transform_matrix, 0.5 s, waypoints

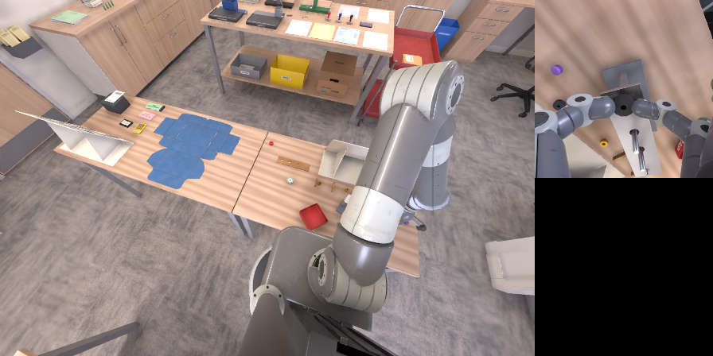R 380 -240 916, 0 1 -100, -77 63 1, 18, tips 0 -22 157, 30 108 169, 0 19 159, -30 109 169. Base. Camera 2 177 1723, 45 15 -88, 31 -95 0
matrix: -0.634 -0.774 0.000 0.380 -0.774 0.634 0.009 -0.240 -0.007 0.005 -1.000 0.916; gripper: 0.018; thumb: 0.000 -0.022 0.157; index: 0.030 0.108 0.169; middle: 0.000 0.019 0.159; ring: -0.030 0.109 0.169
base: 0.000 0.000 0.000

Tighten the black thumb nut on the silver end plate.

matrix: -0.689 -0.725 -0.003 0.380 -0.725 0.689 0.006 -0.239 -0.003 0.006 -1.000 0.916; gripper: 0.025; thumb: 0.000 -0.025 0.158; index: 0.030 0.113 0.167; middle: 0.000 0.022 0.159; ring: -0.030 0.113 0.166
